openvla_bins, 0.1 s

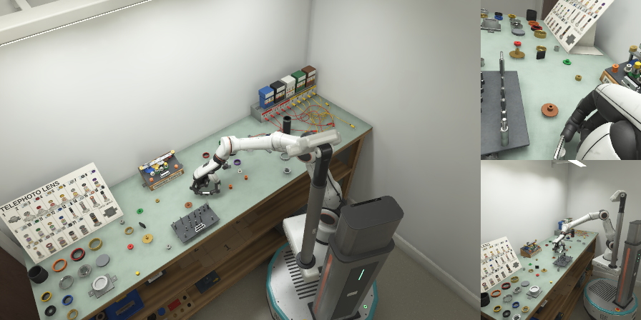R -171 177 1606, 6 90 44, -100 5 5, 18, tips 23 38 155, 24 93 156, 9 63 92, -14 60 82, -30 59 74. Base. Camera 2110, -7 -69 -72

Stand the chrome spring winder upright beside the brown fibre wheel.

123 128 128 119 127 127 7 128 128 128 128 128 128 128 128 128 128 128 128 128 128 128 128 128 128
